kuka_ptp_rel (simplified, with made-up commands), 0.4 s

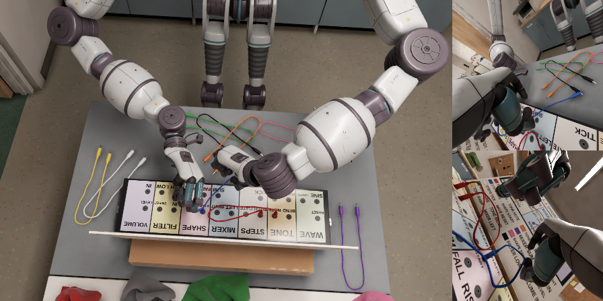R joints 41 42 -60 106 -44 -40 63, 751 -123 150, 83 -12 -54, 51 54 67, 12, tips 24 35 133, 26 81 135, 8 54 93. L joints 86 30 -92 82 121 -67 -99, 645 -10 149, 10 -19 -98, 71 70 -7, 12, tips 24 -35 133, 26 -81 136, 8 -54 93. Torso joints 553. Base. Camera 1060 -17 1194, -43 0 -90, -6 100 3

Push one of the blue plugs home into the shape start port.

R: PTP_REL {A1 0.09, A2 0.06, A3 0.03, A4 0.10, A5 0.03, A6 -0.02, A7 -0.01}
R: GRIP(11.7)
L: PTP_REL {A1 2.55, A2 -4.57, A3 -4.86, A4 -4.73, A5 1.66, A6 -9.44, A7 8.87}
L: GRIP(11.8)
